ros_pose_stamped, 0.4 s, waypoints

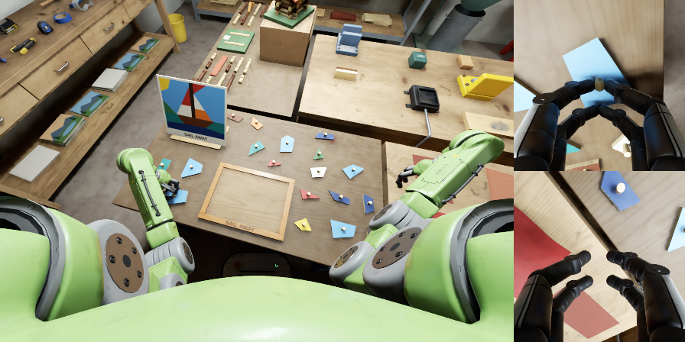R 388 -565 111, 0 0 -100, 78 62 0, 18, tips 18 -17 147, 18 17 146, -18 17 146, -18 -17 146. L 389 361 32, 0 0 -100, -87 50 0, 9, tips 18 12 146, 18 -13 146, -18 -7 144, -18 7 144. Base. Head 0 62. Camera 97 -1 778, 47 0 -88, 0 -100 0
right_pose: {position: {x: 0.3885, y: -0.5645, z: 0.1109}, orientation: {x: -0.436, y: -0.900, z: 0.000, w: 0.001}}
right_gripper: {position: 0.0182}
right_thumb: {thumb_x: 0.0184, thumb_y: -0.0174, thumb_z: 0.1468}
right_index: {index_x: 0.0184, index_y: 0.0169, index_z: 0.1464}
right_middle: {middle_x: -0.0184, middle_y: 0.0169, middle_z: 0.1464}
right_ring: {ring_x: -0.0184, ring_y: -0.0166, ring_z: 0.1465}
left_pose: {position: {x: 0.3889, y: 0.3611, z: 0.0318}, orientation: {x: 0.502, y: -0.865, z: 0.002, w: 0.001}}
left_gripper: {position: 0.0089}
left_thumb: {thumb_x: 0.0184, thumb_y: 0.0122, thumb_z: 0.1461}
left_index: {index_x: 0.0184, index_y: -0.0127, index_z: 0.1458}
left_middle: {middle_x: -0.0184, middle_y: -0.0069, middle_z: 0.1441}
left_ring: {ring_x: -0.0184, ring_y: 0.0070, ring_z: 0.1441}
base: {forward: 0.0000, left: 0.0000, turn_left: 0.000}
head: {pan: 0.005, tilt: 1.081}

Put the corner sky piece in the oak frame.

right_pose: {position: {x: 0.3883, y: -0.5646, z: 0.1110}, orientation: {x: -0.436, y: -0.900, z: 0.000, w: 0.001}}
right_gripper: {position: 0.0185}
right_index: {index_x: 0.0184, index_y: 0.0172, index_z: 0.1466}
right_middle: {middle_x: -0.0184, middle_y: 0.0172, middle_z: 0.1466}
right_ring: {ring_x: -0.0184, ring_y: -0.0169, ring_z: 0.1466}
left_pose: {position: {x: 0.3988, y: 0.3331, z: 0.0722}, orientation: {x: 0.457, y: -0.889, z: 0.001, w: 0.001}}
left_gripper: {position: 0.0000}
left_thumb: {thumb_x: 0.0184, thumb_y: 0.0084, thumb_z: 0.1448}
left_index: {index_x: 0.0184, index_y: -0.0072, index_z: 0.1439}
left_middle: {middle_x: -0.0184, middle_y: -0.0059, middle_z: 0.1438}
left_ring: {ring_x: -0.0184, ring_y: 0.0060, ring_z: 0.1438}
base: {forward: 0.0001, left: 0.0000, turn_left: 0.000}
head: {pan: 0.007, tilt: 1.079}
